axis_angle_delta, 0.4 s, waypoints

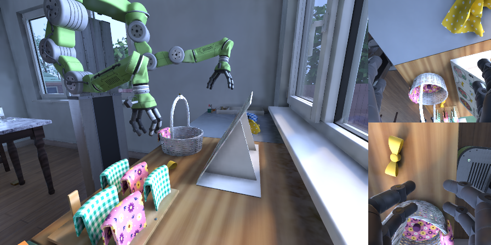R 409 -142 138, 6 2 -100, -99 -12 -7, 37, tips 18 -26 146, 18 27 146, -18 27 147, -18 -26 146. L 504 418 281, -5 -26 -97, 98 -18 0, 126, tips 18 74 147, 18 -74 147, -18 -74 147, -18 74 147. Base. Camera 871 -619 328, -51 83 -24, 86 51 -4

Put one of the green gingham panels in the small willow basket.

right position: 3.7 -9.0 -0.6; rotation: -0.17 -0.04 -0.98 2.8; gripper: 3.7; thumb: 0.0 0.0 0.0; index: 0.0 0.0 0.0; middle: 0.0 0.0 0.0; ring: 0.0 -0.1 0.0
left position: 0.0 0.0 0.0
base: 0.0 0.0 0.0
